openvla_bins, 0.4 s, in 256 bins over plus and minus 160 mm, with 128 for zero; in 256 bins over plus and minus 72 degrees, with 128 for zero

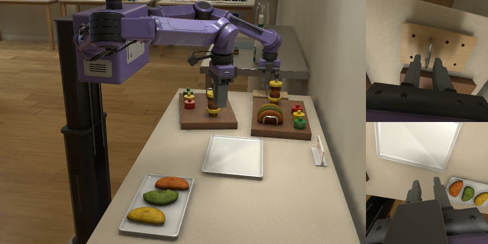R 114 -63 1276, -1 92 38, 24 37 -89, 28. L 390 -172 1903, -1 92 39, 99 7 -14, 26. Base. Camera 649, 1 -92 -39

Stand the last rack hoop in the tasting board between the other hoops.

128 128 128 128 128 128 75 128 132 130 128 128 128 71 128 128 128
